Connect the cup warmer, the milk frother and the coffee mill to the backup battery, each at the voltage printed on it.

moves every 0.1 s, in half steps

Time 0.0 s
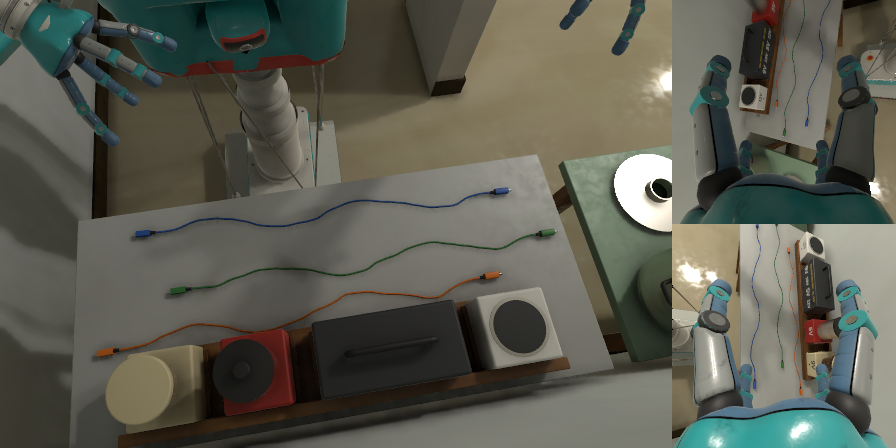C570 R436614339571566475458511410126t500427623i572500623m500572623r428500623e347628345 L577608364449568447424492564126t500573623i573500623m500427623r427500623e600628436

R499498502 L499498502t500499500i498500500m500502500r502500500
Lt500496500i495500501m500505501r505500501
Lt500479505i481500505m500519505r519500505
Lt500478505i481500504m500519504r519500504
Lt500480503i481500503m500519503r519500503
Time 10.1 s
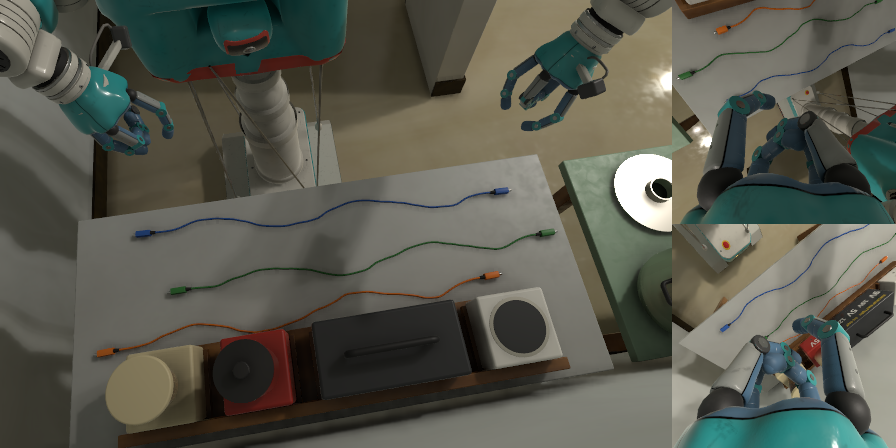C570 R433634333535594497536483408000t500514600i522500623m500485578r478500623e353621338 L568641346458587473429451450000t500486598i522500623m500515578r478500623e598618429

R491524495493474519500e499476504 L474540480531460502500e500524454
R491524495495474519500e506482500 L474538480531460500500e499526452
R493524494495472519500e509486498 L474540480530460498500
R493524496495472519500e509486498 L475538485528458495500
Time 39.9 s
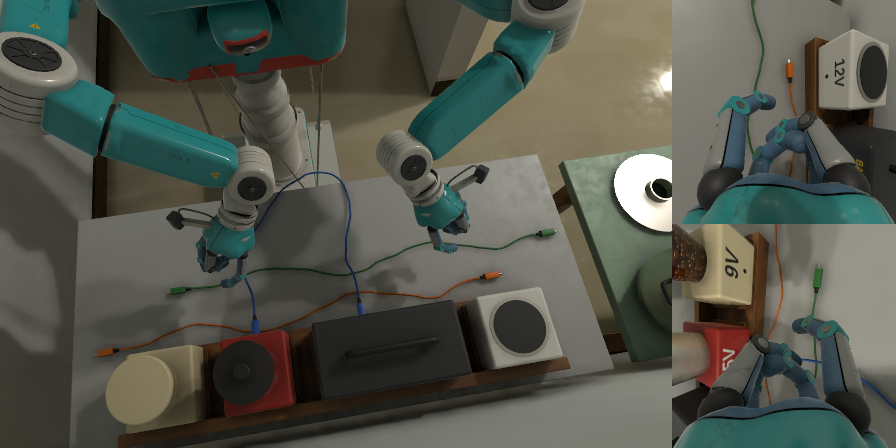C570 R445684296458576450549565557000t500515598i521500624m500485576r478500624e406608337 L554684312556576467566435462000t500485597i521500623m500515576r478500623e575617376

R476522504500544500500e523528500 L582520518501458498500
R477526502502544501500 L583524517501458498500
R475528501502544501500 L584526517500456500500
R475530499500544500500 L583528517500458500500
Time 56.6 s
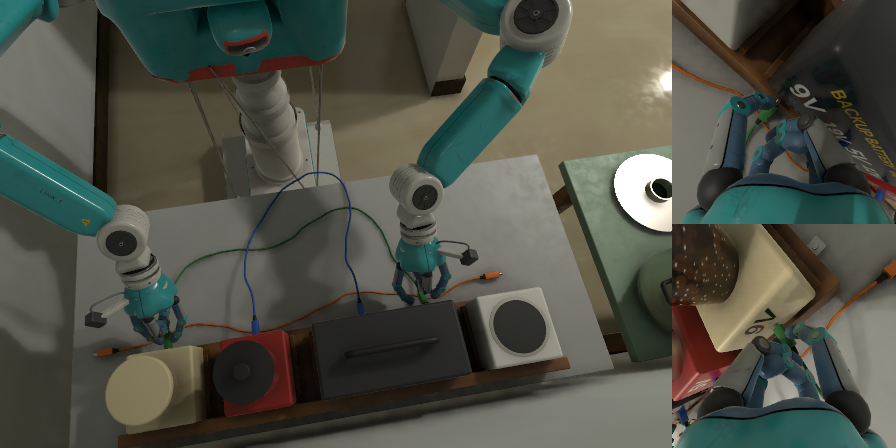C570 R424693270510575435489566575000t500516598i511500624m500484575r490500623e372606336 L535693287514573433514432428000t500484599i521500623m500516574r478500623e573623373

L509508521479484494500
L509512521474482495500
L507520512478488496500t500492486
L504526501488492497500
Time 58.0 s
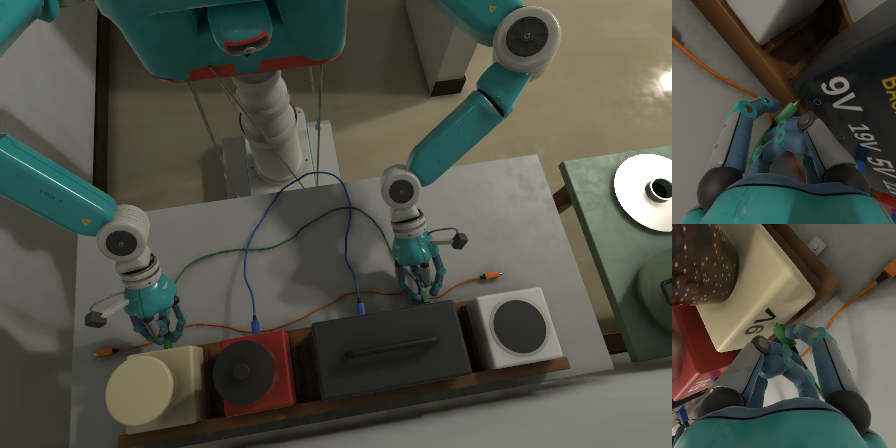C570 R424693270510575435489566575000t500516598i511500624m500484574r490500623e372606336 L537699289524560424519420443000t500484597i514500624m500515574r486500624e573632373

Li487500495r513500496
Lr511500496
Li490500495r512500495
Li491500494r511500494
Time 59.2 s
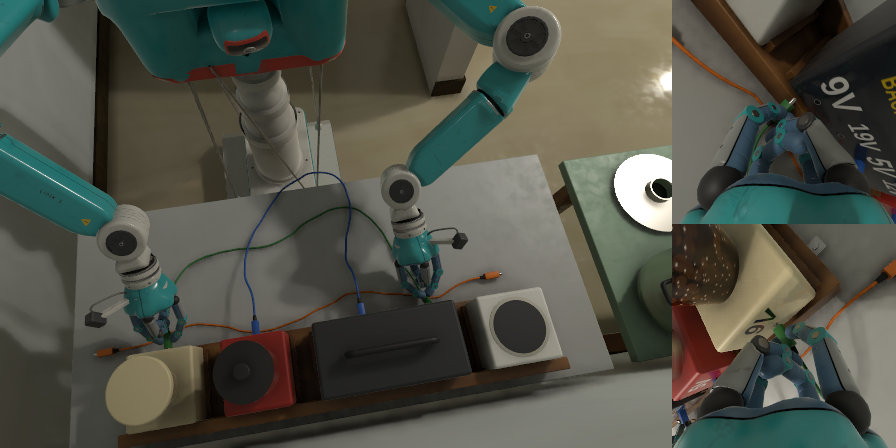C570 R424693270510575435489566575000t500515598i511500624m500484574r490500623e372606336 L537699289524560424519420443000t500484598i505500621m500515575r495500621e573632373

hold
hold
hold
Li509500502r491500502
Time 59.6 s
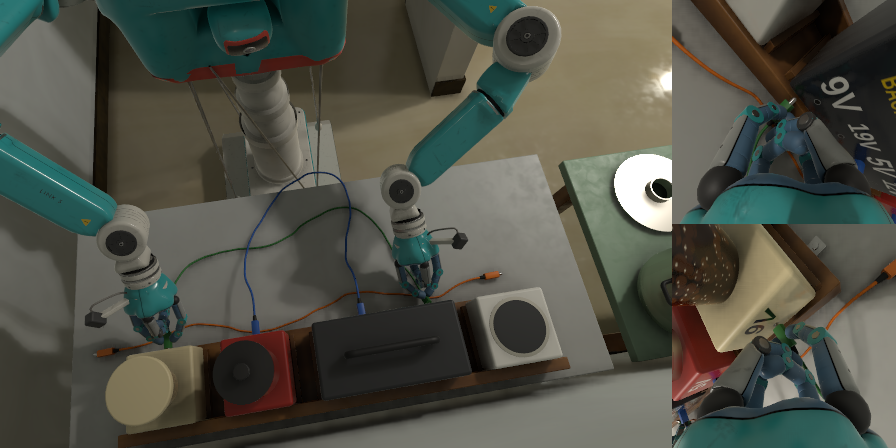C570 R424693270510575435489566575000t500516598i511500624m500484574r490500623e372606336 L537699289524560424519420443000t500484598i505500621m500515575r495500621e573632373

Li508500500r492500500
Lt500492487i508500500r492500500
Li510500501r490500501
Li510500502r490500502
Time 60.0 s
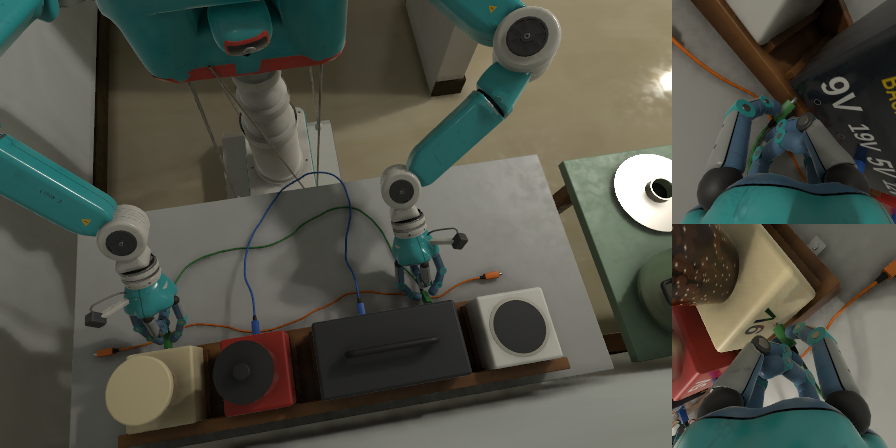C570 R424693270510575435489566575000t500516598i511500624m500484574r490500623e372606336 L537699289524560424519420443000t500484598i515500622m500515575r484500622e573632373

hold
hold
hold
hold
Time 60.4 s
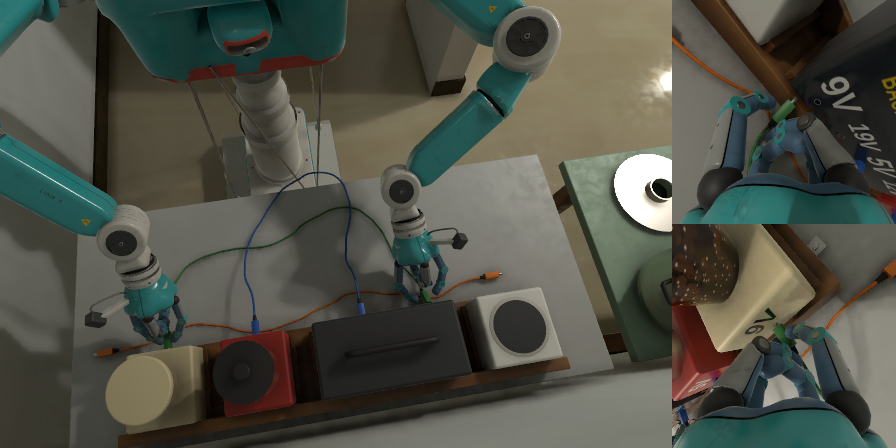C570 R424693270510575435489566575000t500516597i511500624m500484574r490500623e372606336 L537699289524560424519420443000t500484598i521500623m500515575r479500623e573632373

L500502500
L501510498
L499512496
L499510498
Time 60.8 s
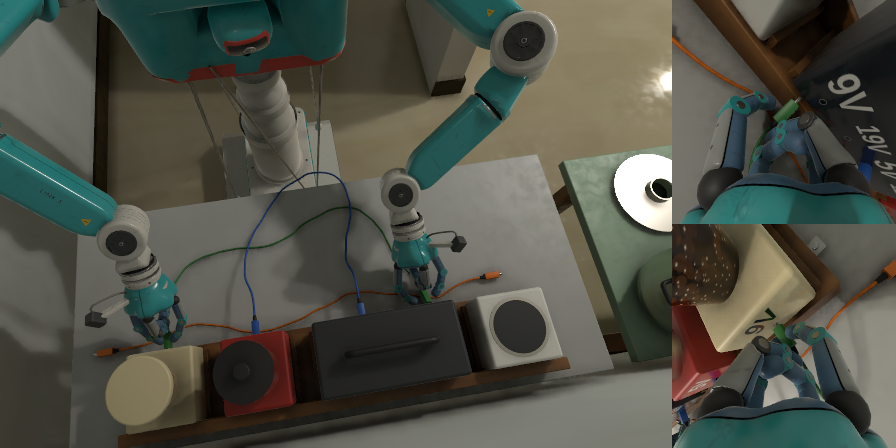C570 R424693270510575435489566575000t500516598i511500624m500484574r490500623e372606336 L537702288524560424519420443000t500484598i521500623m500516574r479500623e572633372

L500506500t500492487
hold
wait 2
Li492500501r508500501
Li491500500r509500500
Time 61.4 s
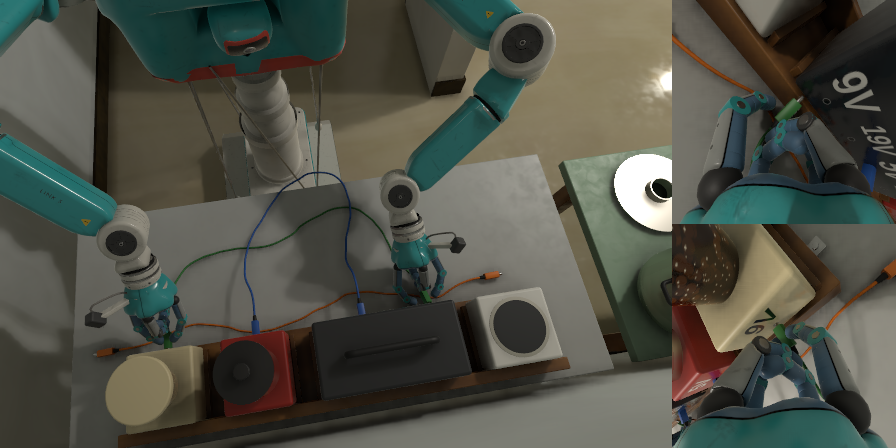C570 R424693270510575435489566575000t500516597i511500624m500484574r490500623e372606336 L537703288524560424519420443000t500484598i520500623m500515574r479500624e572634372

Li490500499r510500499
Li488500496r513500496
Li487500496r513500496
Li488500495r513500495
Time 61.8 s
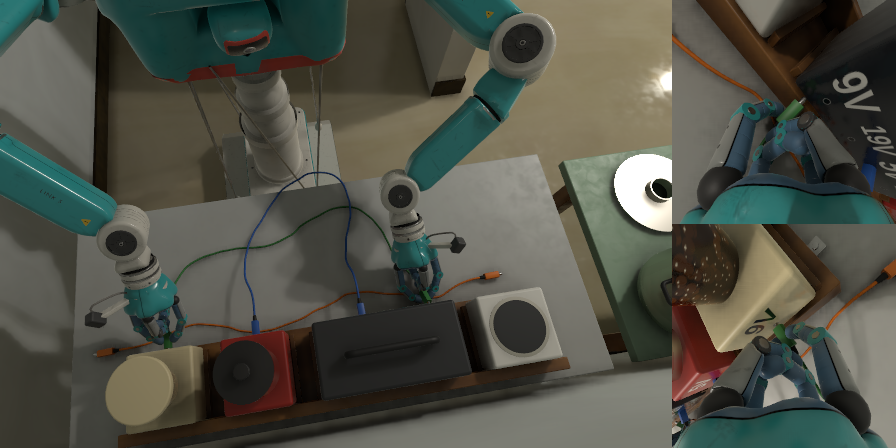C570 R424693270510575435489566575000t500516598i511500624m500484574r490500623e372606336 L537702288524560424519420443000t500484599i508500622m500516574r492500622e572634372

Lt500490480i487500494r513500493
Lt500487475i486500492r515500491
Lt500490481
Lt500492486
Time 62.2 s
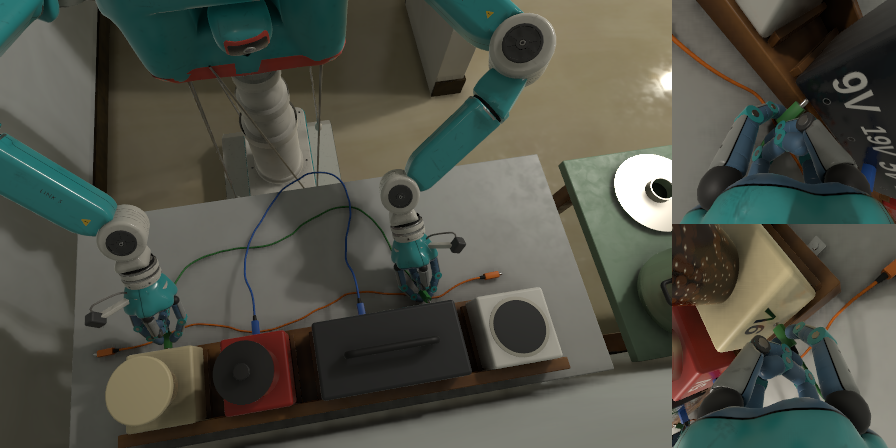C570 R424693270510575435489566575000t500516598i511500624m500484574r490500623e372606336 L537702288524560424519420443000t500483596i506500622m500515574r493500622e572634372

Lt500493488m500502504
hold
Lt500493488i502500499r499500498
Li508500500r492500500
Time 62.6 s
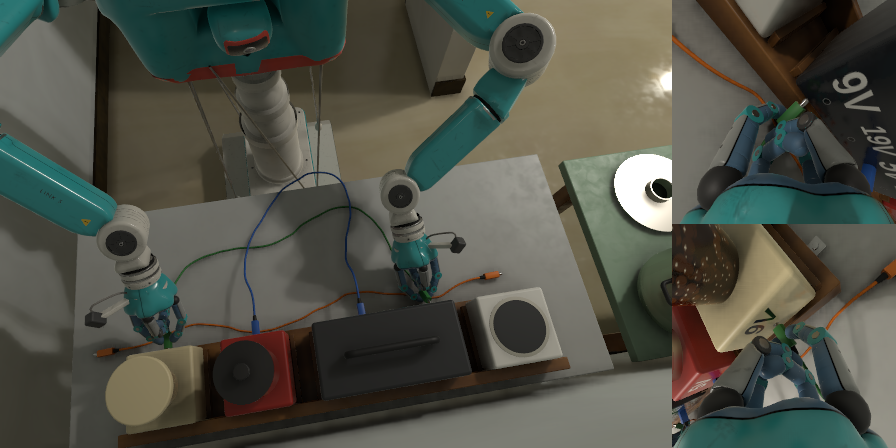C570 R424693270510575435489566575000t500516597i511500624m500484574r490500623e372606336 L537702288524560424519420443000t500484597i506500622m500515573r494500622e572634372

Li508500500r492500500
Li508500500r492500500
Li508500499m500502504r492500499
Li509500500r491500500
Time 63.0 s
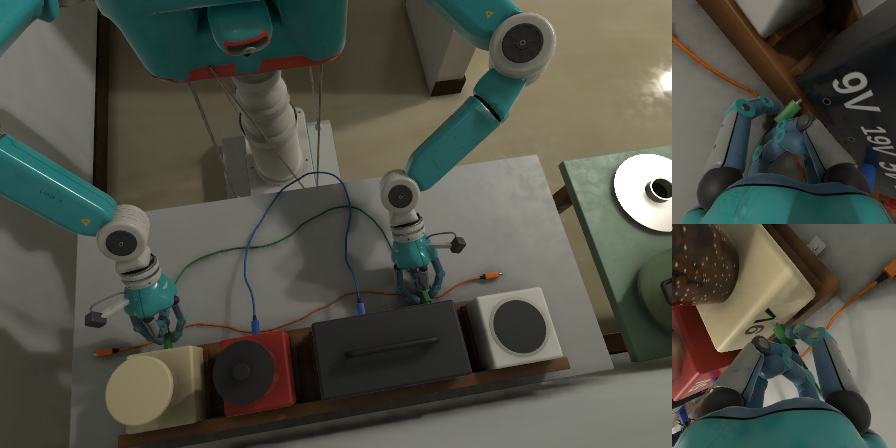C570 R424693270510575435489566575000t500516598i511500624m500484574r490500623e372606336 L537702288524560424519420443000t500484597i516500621m500515574r484500622e572634372

Li506500501r494500501
Lr497500502
hold
Li500500501
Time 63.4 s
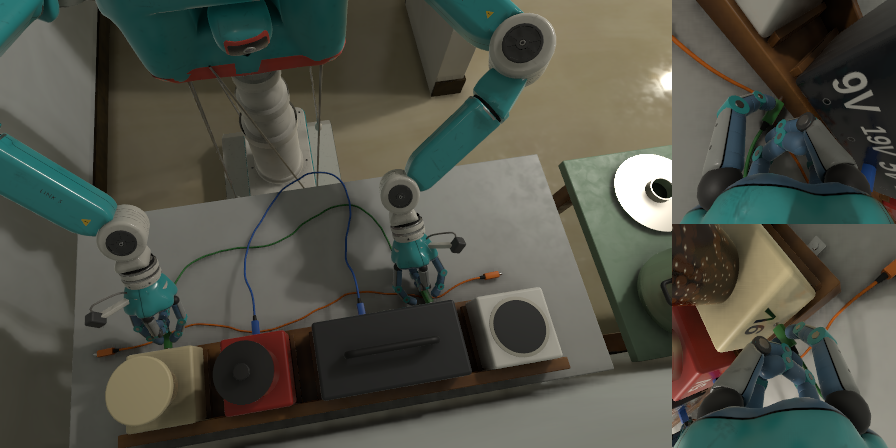C570 R424693270510575435489566575000t500516597i511500624m500484574r490500623e372606336 L537702288524560424519420443000t500484597i521500622m500515574r478500623e572634372

Li500500501
hold
hold
L505496504515500504500
L509494507529500508500
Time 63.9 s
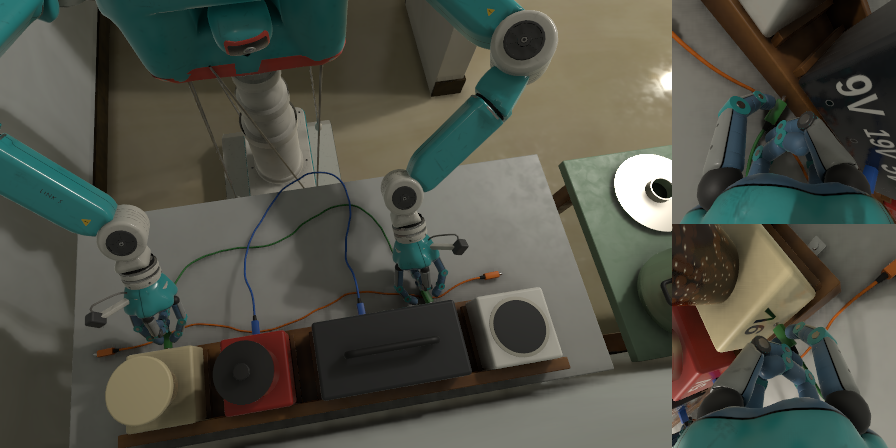C570 R424693270510575435489566575000t500516598i511500624m500484574r490500623e372606336 L538702289523566429520425437000t500484598i522500623m500516573r478500623e572633372

L509496507526498509500
L505504505521498508500
L503506503511500505500m500502505
L499504502
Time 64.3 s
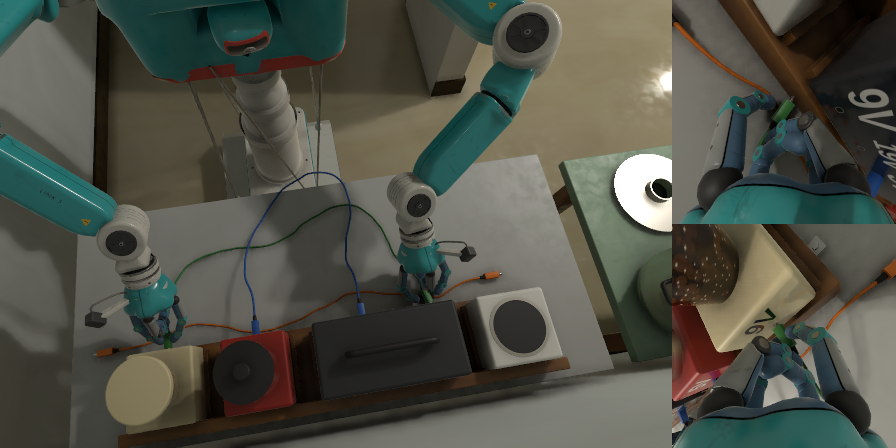C570 R424693270510575435489566575000t500516597i511500624m500484574r490500623e372606336 L539704290520576438524435428000t500484597i521500623m500515574r478500623e572629372

hold
L500498500
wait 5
Li492500500r508500500
Li491500500r509500500
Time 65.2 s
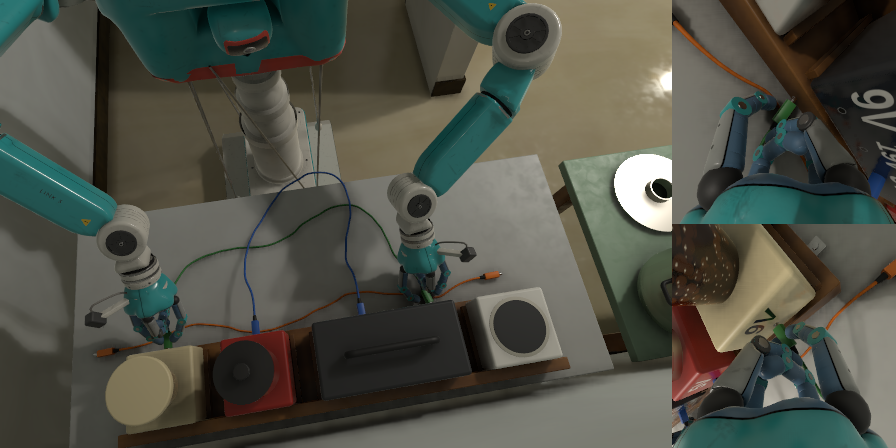C570 R424693270510575435489566575000t500516597i511500624m500484574r490500623e372606336 L539704290520575438524434428000t500484597i519500624m500516574r481500624e572630372

Li490500499r510500499
Li488500497r512500497
Li488500496r512500496
Li487500495r513500495
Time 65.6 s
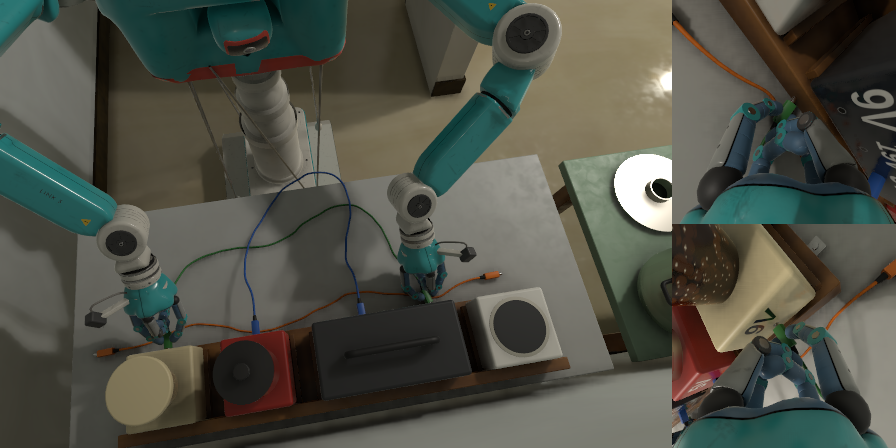C570 R424693270510575435489566575000t500516598i511500624m500484574r490500623e372606336 L539704290520575438524434428000t500484598i511500623m500516574r489500623e572630372

Li486500494r513500494
hold
Li487500493r513500493
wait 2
L498496516
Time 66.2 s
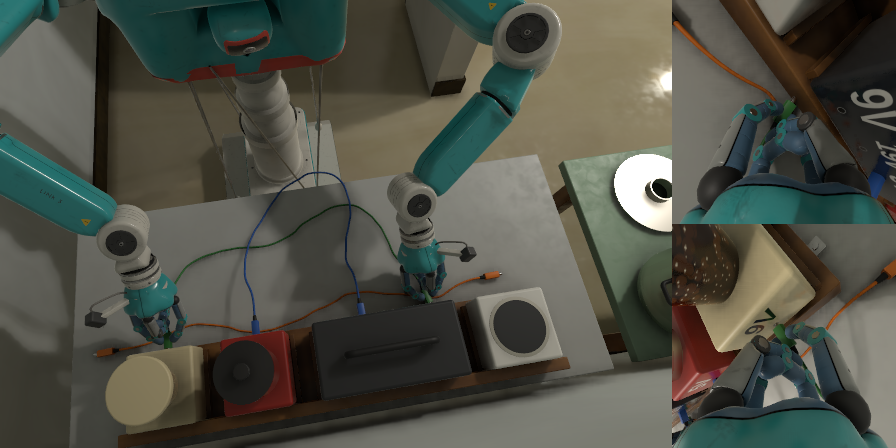C570 R424693270510575435489566575000t500516598i511500624m500484574r490500623e372606336 L539704290520575438524434428000t500484597i510500624m500516574r489500624e572630372

L495494532e510488509
L492488545502506501500
L491480556504512499500
L492478560506516500500
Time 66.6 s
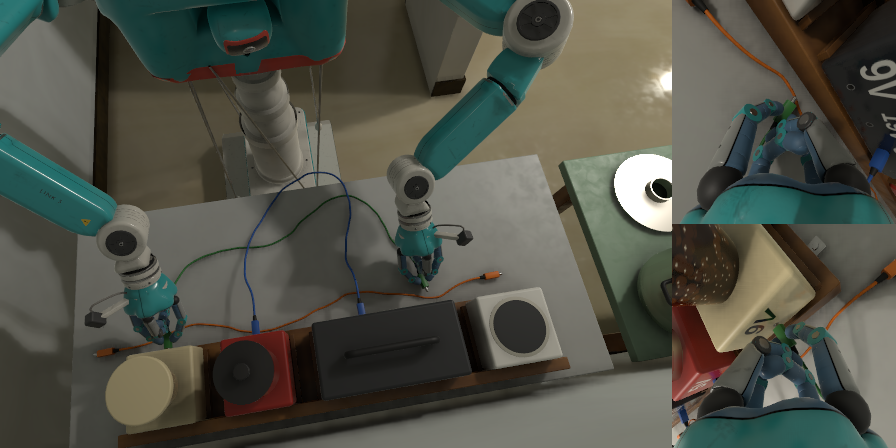C570 R424693270510575435489566575000t500516597i511500624m500484574r490500623e372606336 L538702299518576438520435426000t500484598i510500624m500516574r489500624e576626376

L493482556508520502500
L494498544506516502500
L495514532504510501500
L497520520
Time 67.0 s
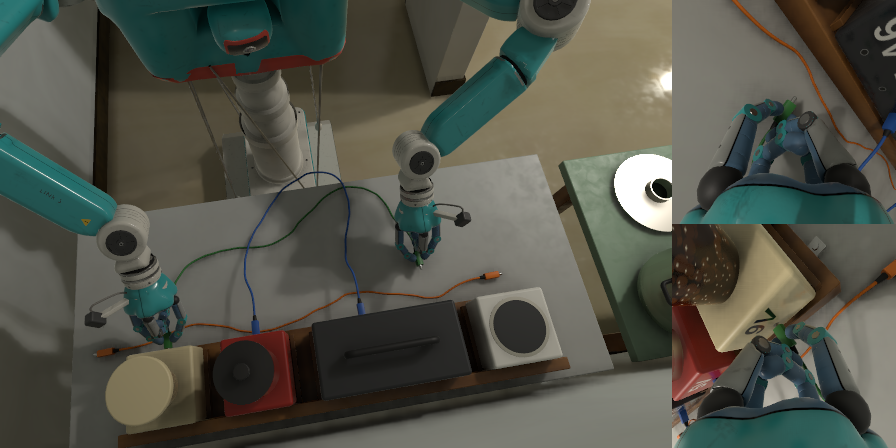C570 R424693270510575435489566575000t500516598i511500624m500484574r490500623e372606336 L537702309510579439512439422000t500484598i510500624m500516574r489500624e581624382

L499518512
L498508506
Le497496497
L499498502
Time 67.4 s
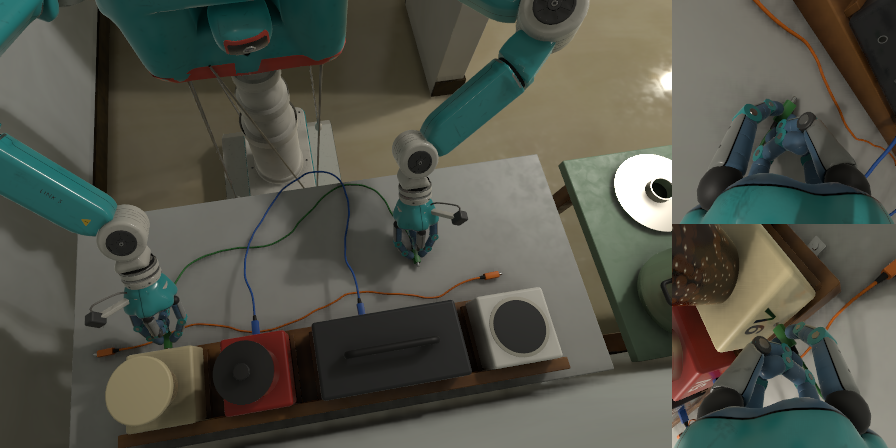C570 R424693270510575435489566575000t500516597i511500624m500484574r490500623e372606336 L536704310510579440512439422000t500484597i510500624m500516574r489500624e582625382

hold
hold
hold
Li508500500r492500500
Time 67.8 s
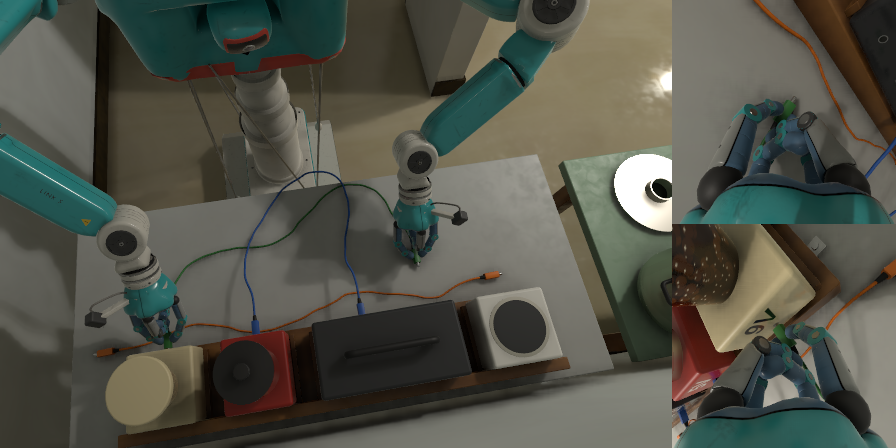C570 R424693270510575435489566575000t500516598i511500624m500484574r490500623e372606336 L536704310510579440512439422000t500484598i510500624m500516574r489500624e582625382

hold
hold
Li509500500r491500500
Li506500500r494500500
